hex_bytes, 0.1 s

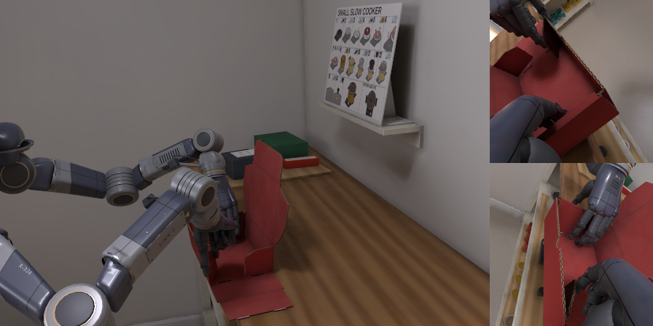R -106 507 1005, 0 100 1, 20 -1 98, 42, tips 15 8 124, 15 86 125, 6 44 74, -10 40 66, -21 39 60. L -109 535 1238, -2 99 15, -24 -15 96, 96, tips 15 12 123, 21 -95 127, 4 -106 125, -12 -107 122, -28 -105 102. Base. Camera 1421, -2 28 96, 100 6 0

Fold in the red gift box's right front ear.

8417F38097FE7FB7D48E5800800800800800800800800800800800800800800800800800800800800800000800800800800800800800800800800800800800800800800800800
